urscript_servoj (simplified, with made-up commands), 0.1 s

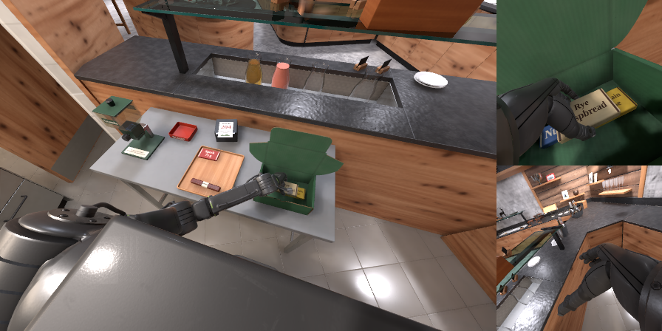R joints 10 135 16 118 -96 71 -28, 479 -376 1445, 82 9 -57, 3 -99 -10, 81, tips 13 -10 103, 18 89 104, 3 90 105, -11 90 102, -24 88 86. L joints 20 13 -52 86 4 -49 65, 491 -35 833, 1 -40 -91, -100 -2 0, 36, tips 13 -5 104, 12 -71 105, 6 -37 53, -8 -34 48, -18 -34 44. Torso joints 844. Base. Head 17 56. Camera 121 20 1503, 53 17 -83, 30 -95 0
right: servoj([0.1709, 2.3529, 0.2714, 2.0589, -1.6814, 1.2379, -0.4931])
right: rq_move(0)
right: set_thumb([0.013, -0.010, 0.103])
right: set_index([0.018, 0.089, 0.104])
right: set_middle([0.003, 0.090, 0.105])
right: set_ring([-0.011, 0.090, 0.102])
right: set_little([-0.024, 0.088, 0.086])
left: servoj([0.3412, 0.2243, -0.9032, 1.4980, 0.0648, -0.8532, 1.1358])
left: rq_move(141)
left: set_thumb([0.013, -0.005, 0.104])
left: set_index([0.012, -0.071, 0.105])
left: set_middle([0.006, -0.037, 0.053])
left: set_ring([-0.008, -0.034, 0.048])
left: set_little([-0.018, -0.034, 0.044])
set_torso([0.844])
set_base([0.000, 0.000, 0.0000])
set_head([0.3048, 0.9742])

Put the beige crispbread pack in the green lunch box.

left: servoj([0.3379, 0.2245, -0.9025, 1.4943, 0.0613, -0.8471, 1.1373])
left: rq_move(188)
left: set_thumb([0.014, -0.018, 0.104])
left: set_index([0.013, -0.058, 0.104])
set_base([0.000, 0.000, -0.0001])
